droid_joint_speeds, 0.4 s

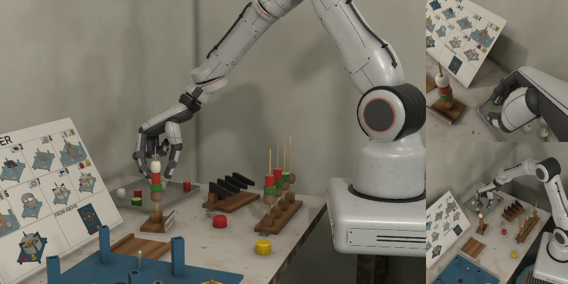R joints 35 30 103 -112 -43 117, 627 -222 106, -2 25 -97, 100 1 -2, 29, tips 21 41 177, 34 91 179, 9 91 178, -14 57 94, -31 55 84. Torso joints 530. Base. Camera 278 1291 522, 13 -97 -21, -99 -13 0

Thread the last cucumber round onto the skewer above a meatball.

[-0.19, 0.28, -0.19, 0.06, 0.62, 0.16, 0.79, 0.000, 0.000, 0.000, 0.000, 0.000, 0.000, 0.000, 0.000, 0.000, 0.000, 0.000, 0.000, 0.000, 0.000, 0.000, 0.000, 0.000, 0.000, 0.000]
